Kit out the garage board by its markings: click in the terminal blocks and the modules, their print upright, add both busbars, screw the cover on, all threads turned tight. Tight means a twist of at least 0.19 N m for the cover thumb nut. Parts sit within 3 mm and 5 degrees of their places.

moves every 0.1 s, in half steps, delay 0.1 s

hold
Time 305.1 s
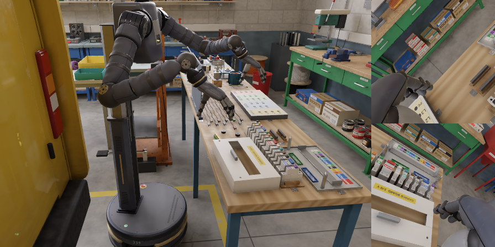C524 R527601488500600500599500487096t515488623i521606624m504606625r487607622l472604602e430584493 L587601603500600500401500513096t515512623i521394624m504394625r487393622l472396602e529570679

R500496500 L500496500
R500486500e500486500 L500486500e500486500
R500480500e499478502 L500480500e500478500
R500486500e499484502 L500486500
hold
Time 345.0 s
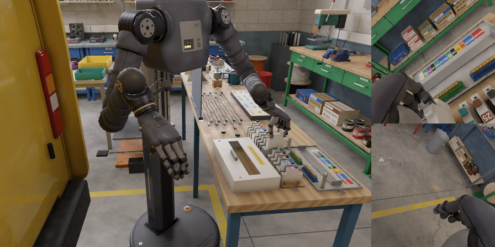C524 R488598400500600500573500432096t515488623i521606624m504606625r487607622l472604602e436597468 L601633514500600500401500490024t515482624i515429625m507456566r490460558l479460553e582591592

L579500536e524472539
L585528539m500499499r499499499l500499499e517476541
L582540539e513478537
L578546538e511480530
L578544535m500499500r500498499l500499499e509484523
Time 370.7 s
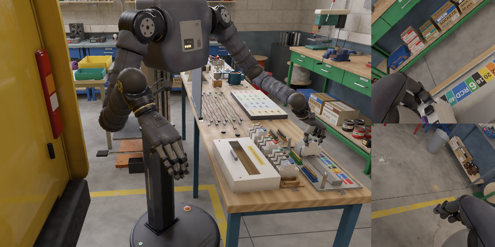C524 R489598400500600500573500432096t515488623i521606624m504606625r487607622l472604602e436597468 L642648519500600501401500489025t515481624i515429625m506455562r490458556l478458551e587587590

hold
hold
L500500503
L499504507
L498506509497500500500
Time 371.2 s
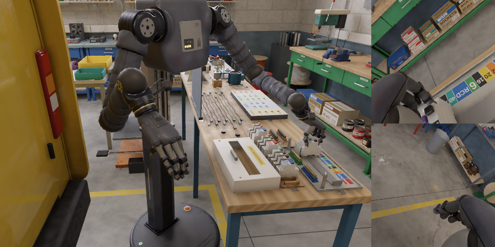C524 R489598400500600500573500432096t515488623i521606624m504606625r487607622l472604602e436597468 L642648519500600501401500489025t515481624i515429625m506455562r490458556l478458551e587587591

L499506507
L499506504
L500510503
L500512500
L499512502
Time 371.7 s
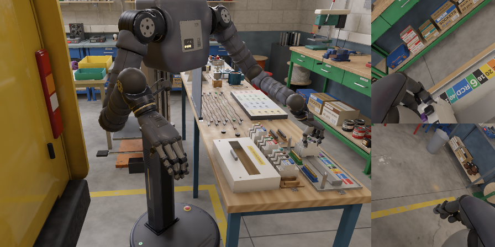C524 R488598400500600500573500432096t515488623i521606624m504606625r487607622l472604602e436597468 L641650521500600500401500489025t515481624i515429625m506455562r490458556l478458551e586588592

L497510503e503498500
L497512503
L497516503
L495520503
L495524503
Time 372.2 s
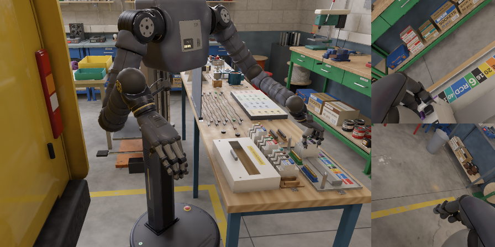C524 R488598400500600500573500432096t515488623i521606624m504606625r487607622l472604602e436597468 L641652520501600499401500489025t515481624i515429625m506455562r490458556l478458551e586588592

L496528505
L495532506
L494536508
L492538506
L492540506
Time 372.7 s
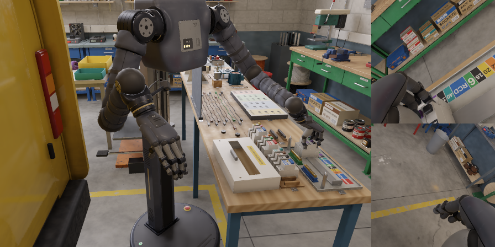C524 R488598400500600500573500432096t515488623i521606624m504606625r487607622l472604602e436597468 L641653520501600499401501489024t515481623i515429625m506455562r490458556l478458551e586588592

L506504500500500500500
hold
hold
hold
hold
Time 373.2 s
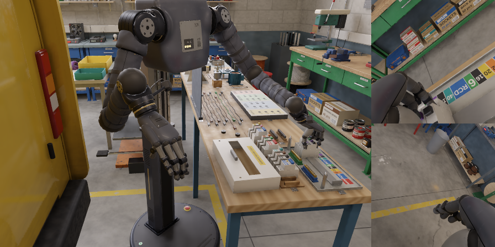C524 R489598400500600500573500432096t515488623i521606624m504606625r487607622l472604602e436597468 L642652520501600498401501489026t514483624i515430625m506455562r490458556l478458551e586588592

hold
L503502500t501491499i501508499
L502498501t501500500i500501500
L502494501t500501500i500499500
L501488498t500502500i500497500
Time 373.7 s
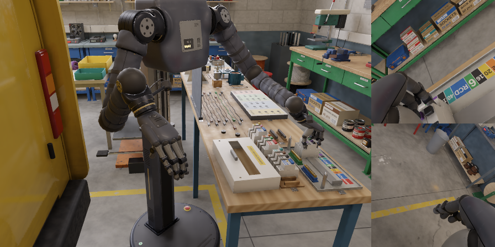C524 R488598400500600500573500432096t515488623i521606624m504606625r487607622l472604602e436597468 L642652520501600498401501489027t515484624i515430625m506455562r490458556l478458551e586588592

L497472497t500503500i500496500
L488456495t500507500i500490500m500501503r500501502l500501501
L464454490502500501500t500515500i500482500m500501506r500503503l501503503
L439460479t500511500i500484500r500501506l500501504
L421476472m500500506r500501504l500501503e487512491
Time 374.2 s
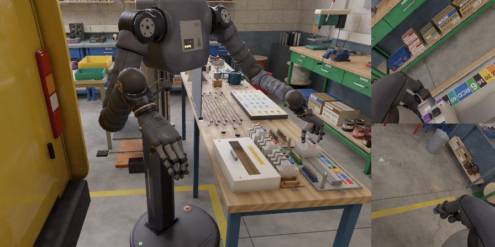C524 R489598400500600500573500432096t515488623i521606624m504606625r487607622l472604602e436597468 L638644519501600499401501489040t515492624i515418625m506456565r490459558l478460552e586587593

L413490470502500501500i500496500m500500505r500500503l500499504e482516484
L409498467m500501505r500500502l501501504
L411500469502502501500r500500502l501501504
L414500471r500500502
L418500472502500501500m500500501r500500502
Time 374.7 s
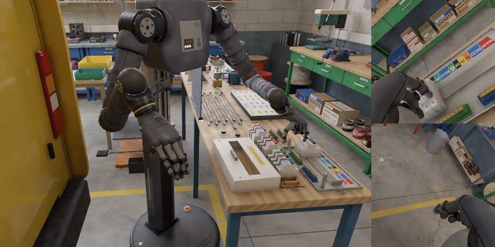C524 R488598400500600500573500432096t515488623i521606624m504606625r487607622l472604602e436597468 L615640511501600500401501490052t515499624i515408625m506457573r490460563l479461558e580593589

L436500477r500500502
L458500485e487506484
L480500493
L496500499500500503500
hold
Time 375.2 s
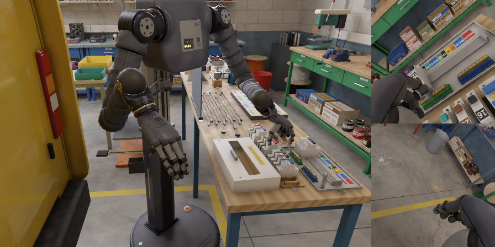C524 R488598400500600500573500432096t515488623i521606624m504606625r487607622l472604602e436597468 L600640506500600500401500489052t515499624i515408625m506457574r490460566l479461559e574596584

hold
L499518502t500493500i500504500
L499536502t500486500i500512500
L499544502500502497500t500486500i500512500
L499542502t500488500i500512500
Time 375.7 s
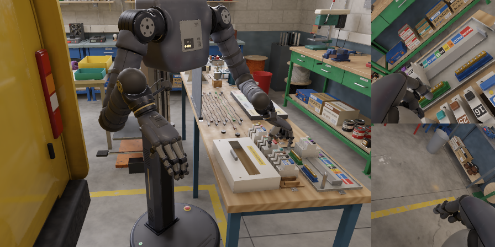C524 R488598400500600500573500432096t515488623i521606624m504606625r487607622l472604602e436597468 L600644506499600501401499490044t515493624i515412625m506457574r490460566l479461559e573597584

L499534502t500490500i500511500
L500520500t501497500i501504500m500500499
L500508500t501492499i501509499m500500497r500499498l500499498
L500504500t501487498i501514497r500500497l501500497
Lt501486498i501514497m500500497l501500497
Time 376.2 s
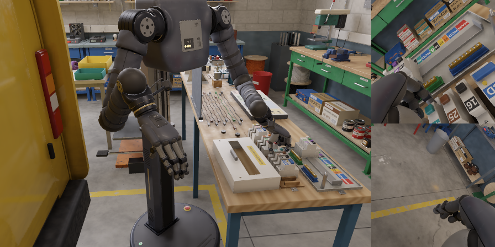C524 R488598400500600500573500432096t515488623i521606624m504606625r487607622l472604602e436597468 L600651506500600500400500490025t515481624i516425625m506457573r490460565l479461559e571597584

Lt501483497i502517497m500500497r500500497l501500497
L500496500i502517497m500500497r500500497
L500476500m500500497l500500498
L504452501m500500497r500500497l500500498e517492501
L519428503t502483496m500500497l500500498e529486503
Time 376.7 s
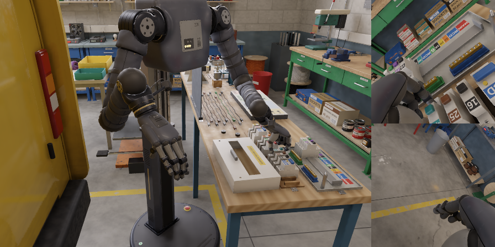C524 R489598400500600500573500432096t515488623i521606624m504606625r487607622l472604602e436597468 L599650506500600500400500490023t515480624i515427625m506456568r490460561l479461555e572597584

L539420507e534482506
L569452514m500500497r500499498l500499498e538478511
L594496520e535476517
L607520520e531476516
L608526521t501483497i502517496m500499499r499499499l500499499e529478512
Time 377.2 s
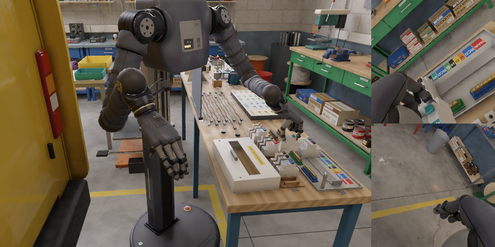C524 R488598400500600500573500432096t515488623i521606624m504606625r487607622l472604602e436597468 L614637509500600500400500490023t515480624i515427626m506456564r491459557l479460552e581592587

L605528522e529480506
L597530519e524482500
L568534513r500498499l500499500
L536536507
L513524503
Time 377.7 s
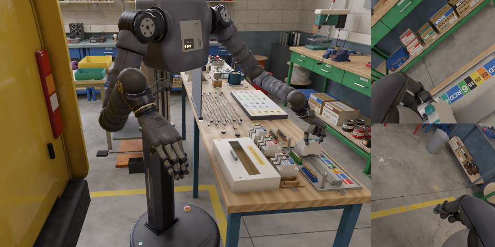C524 R489598400500600500573500432096t515488623i521606624m504606625r487607622l472604602e436597468 L640645514500600501400500490023t515480624i515427625m506455563r490458556l478459551e587587587

hold
hold
hold
hold
L497502503499502502500
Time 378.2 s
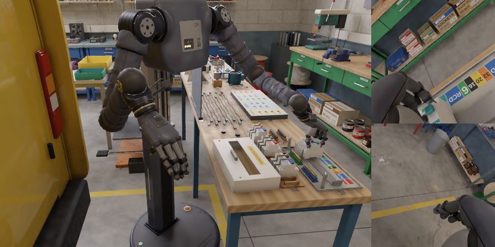C524 R488598400500600500573500432096t515488623i521606624m504606625r487607622l472604602e436597468 L642648514500600500400500490024t515480624i515427625m506455563r490457556l478458551e587588587

L496504507
L496506507
L497508503
L499510502
L500510500t500484496i502516496
